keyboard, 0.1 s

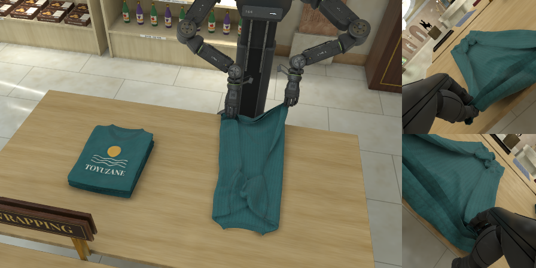R 178 1212 1361, 3 98 18, -15 18 -97, 56, tips 13 7 105, 17 75 105, 4 76 105, -10 78 102, -22 69 93. L 417 1140 1327, 0 100 0, 25 0 97, 0, tips 13 -34 105, 18 -43 106, 4 -40 106, -11 -38 102, -23 -40 92. Base. Camera 2055, 1 71 70, 100 -1 0

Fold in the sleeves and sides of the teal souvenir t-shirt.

R> s1 x8 thumb 0 2 0 index 0 -1 0 middle 0 -2 0 ring 0 -1 0 little 0 -2 0
